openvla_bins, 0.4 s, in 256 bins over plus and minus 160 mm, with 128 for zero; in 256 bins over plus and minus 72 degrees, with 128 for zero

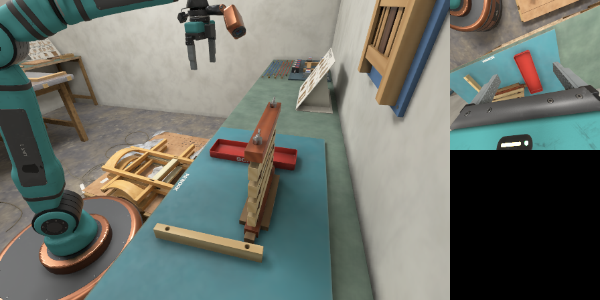R -73 -301 756, 4 84 54, 46 -49 74, 110. Camera 1270, -4 -84 -54

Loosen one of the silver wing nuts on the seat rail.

178 158 80 130 166 152 162
